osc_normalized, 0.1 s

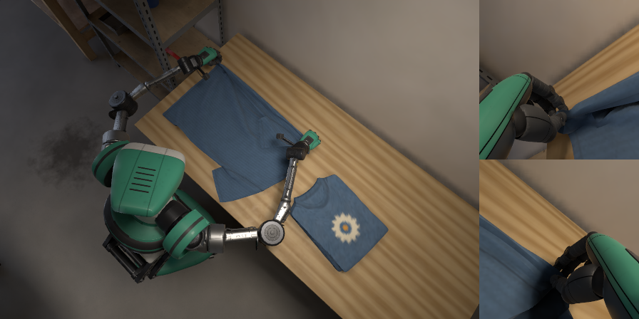R 772 -285 827, 25 0 -97, 97 0 25, 0, tips 16 44 122, 20 59 126, 3 58 126, -12 51 121, -28 53 109. L 788 312 862, 41 0 -91, -91 -1 -41, 0, tips 16 -49 120, 22 -61 126, 4 -56 124, -13 -52 121, -28 -55 109. Base. Camera 189 -385 2077, 23 21 -95, 67 -74 0

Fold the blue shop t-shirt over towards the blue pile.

[0.001, 0.000, -0.004, 0.000, 0.000, 0.000, 0.99, 0.000, 0.000, 0.000, 0.000, 0.000, 0.000, 0.000, 0.000, 0.000, 0.000, 0.000, 0.000, 0.000, 0.000, 0.000, -0.046, 0.001, -0.022, 0.001, 0.057, 0.003, 1.00, 0.000, 0.000, 0.000, 0.000, 0.000, 0.000, 0.000, 0.000, 0.000, 0.000, 0.000, 0.000, 0.000, 0.000, 0.000, 0.000, 0.000, 0.000]
